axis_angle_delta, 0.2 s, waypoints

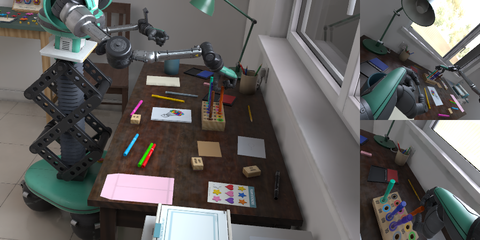R 679 -230 144, 3 7 -100, 82 56 7, 10, tips 18 29 106, 18 64 107, 6 44 72, -9 40 63, -22 40 57. L 353 259 196, -1 -99 -17, -100 1 0, 14, tips 17 -26 107, 18 -67 108, 6 -44 74, -10 -40 66, -22 -39 59. Base. Camera 538 -1815 780, -1 90 -44, 100 5 8

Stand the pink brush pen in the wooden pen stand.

right gripper: 1.0; index: -0.1 -0.1 0.0; middle: -0.1 0.0 0.2; ring: -0.1 0.0 0.2; little: 0.1 -0.1 0.3
left position: 0.0 0.0 0.0; gripper: 1.4; thumb: 0.0 0.0 0.0; index: 0.0 0.0 0.0; middle: 0.0 0.0 0.0; ring: 0.0 0.0 0.0; little: 0.0 0.0 0.0
base: 0.0 0.0 0.0
